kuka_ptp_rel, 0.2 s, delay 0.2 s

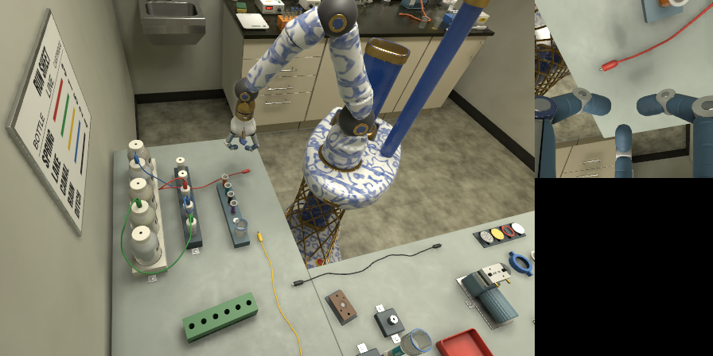R joints 59 22 -11 127 1 31 21, 178 -341 940, -5 -3 -100, -1 -100 3, 30, tips 0 -23 133, 19 12 133, -20 11 133. Torso joints 586. Base. Camera 920 17 1706, -64 -20 -74, -43 89 13

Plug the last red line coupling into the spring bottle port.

PTP_REL {A1 -0.22, A2 -0.16, A3 -0.27, A4 0.16, A5 -0.25, A6 -0.08, A7 0.07}
GRIP(30.0)
